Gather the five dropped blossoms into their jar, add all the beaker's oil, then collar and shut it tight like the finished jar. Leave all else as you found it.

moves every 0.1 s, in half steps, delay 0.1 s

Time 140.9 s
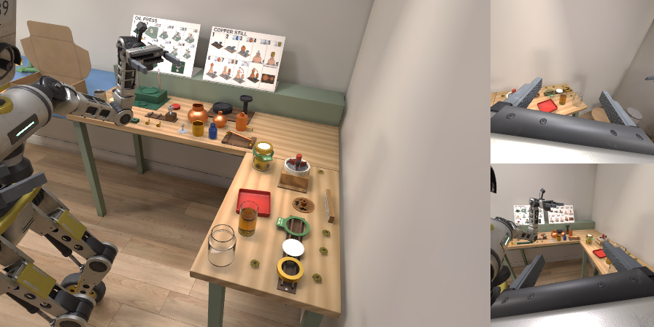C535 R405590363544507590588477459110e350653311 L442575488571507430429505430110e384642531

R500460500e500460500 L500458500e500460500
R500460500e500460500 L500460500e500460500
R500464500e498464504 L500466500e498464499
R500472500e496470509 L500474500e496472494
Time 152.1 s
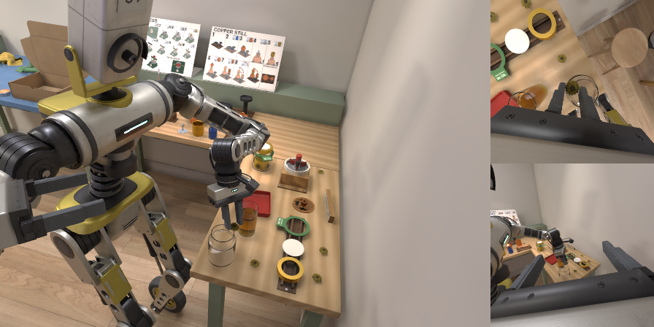C535 R449580339581507559559477422110e376641321 L503654393516596476415501447027e520624470

L479510492
hold
hold
L500500500
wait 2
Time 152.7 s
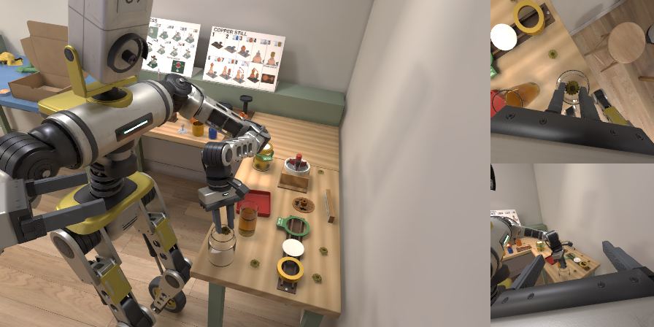C535 R449580339581507559559477422110e376641320 L501656392515596476414500448027e520625468

L500500500500500500518
hold
hold
hold
L513494501500498500500
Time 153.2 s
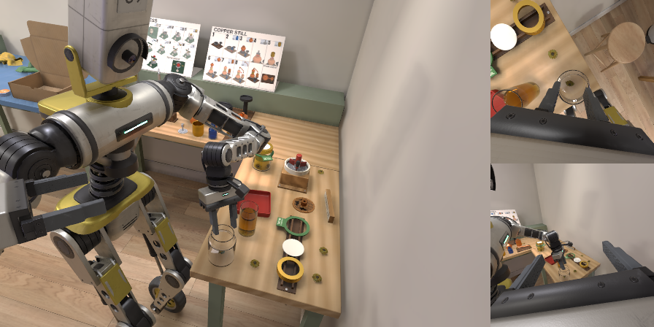C535 R449580339581507559559477422110e376641320 L501656392515596476414500448045e520625468

L533484505500494500500
L559486510498488499500
L582498514497482496500
L594510515495478496500
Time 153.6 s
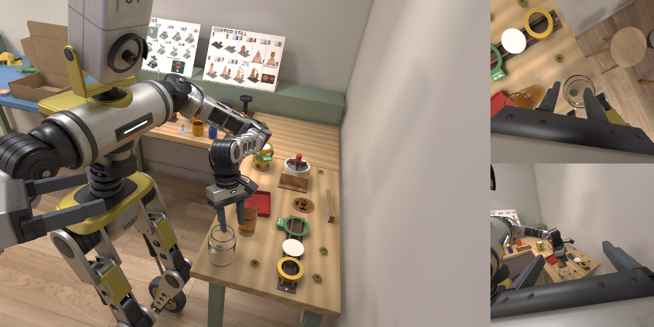C535 R449580339581507559559477422110e376641320 L513654394518596476419500441045e521622474

L599518515495476496500
L599520515497476496500
L596520516497476496500
L594522515496478494500
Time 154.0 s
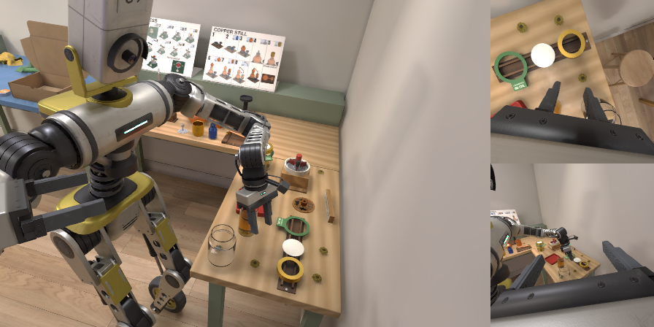C535 R449580339581507559559477422110e376641320 L532657397523595477430500429045e521621480

L596524516496476494500
L596524516495476496500
L596524516495478496500
L593528515497478496500
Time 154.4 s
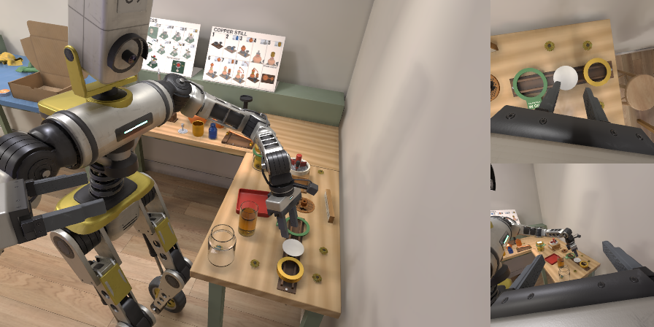C535 R449580339581507559559477422110e376641320 L556663401531593480445500416045e520621482

L592532512497476496500
L578534508498480495500
L555536506498488495500
L530528501497494496500
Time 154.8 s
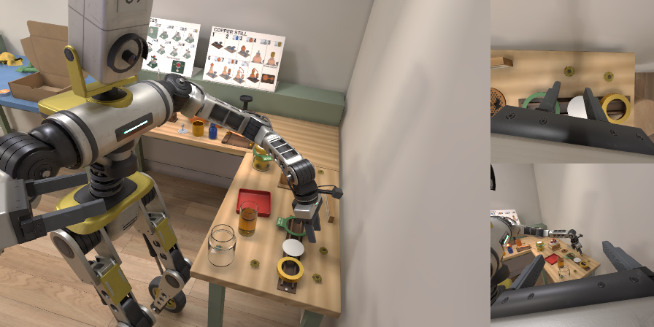C535 R449580339581507559559477422110e376641320 L573671404536592483458500409045e521623477

L512514499498496499500
hold
hold
hold
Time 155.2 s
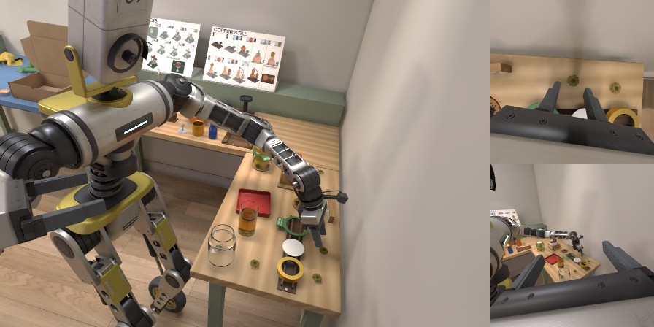C535 R449580339581507559559477422110e376641320 L574673404537591483459499409045e520623477

hold
L506518496500500500497
L513538491500500500496
L516544490
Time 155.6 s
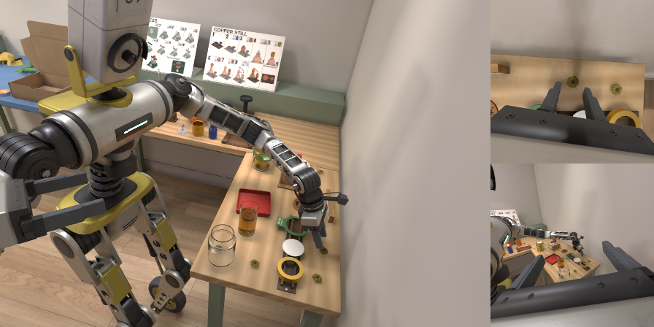C535 R449580339581507559559477422110e376641321 L576677403537591483459500409041e520624475

L516538490501500498497
L509524495
L503508499500500500500
hold
